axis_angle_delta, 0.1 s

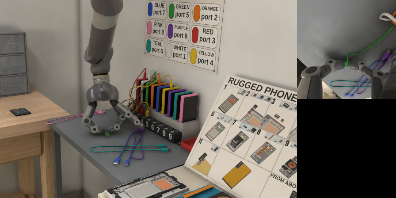R 583 -76 12, -6 -18 -98, 72 -69 8, 8, tips 0 -17 158, 30 125 157, 0 14 160, -30 125 157. Base. Camera -263 -810 473, 80 53 -29, 56 -83 4

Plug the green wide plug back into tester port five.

position: 0.3 -0.2 -0.1; rotation: -0.42 0.30 -0.86 0.1; gripper: 0.9; thumb: 0.0 0.0 0.0; index: 0.0 0.0 0.0; middle: 0.0 0.1 0.1; ring: 0.0 0.0 0.0
base: 0.0 0.0 0.0
